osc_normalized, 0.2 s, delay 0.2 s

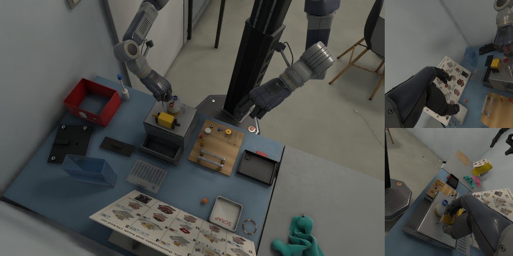R 509 -74 223, 0 -1 -100, -28 96 -1, 18, tips 13 29 124, 24 63 125, 6 62 125, -10 40 64, -21 39 58. L 458 270 413, 25 -9 -97, -91 33 -26, 64, tips 15 -7 125, 24 -86 126, 7 -86 126, -10 -41 66, -21 -39 59. Base. Camera 898 404 1068, -38 -30 -88, -67 74 4

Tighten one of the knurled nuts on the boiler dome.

[-0.007, -0.002, -0.006, -0.007, 0.002, -0.610, 0.95, 0.005, -0.008, 0.002, 0.000, 0.000, 0.000, 0.000, 0.000, 0.000, 0.000, 0.000, -0.006, 0.000, 0.000, 0.000, 0.000, 0.000, 0.000, 0.000, 0.000, 0.000, -0.34, 0.000, 0.000, 0.000, 0.000, 0.000, 0.000, 0.000, 0.000, 0.000, 0.000, 0.000, 0.000, 0.000, 0.000, 0.000, 0.000, 0.000, 0.000]
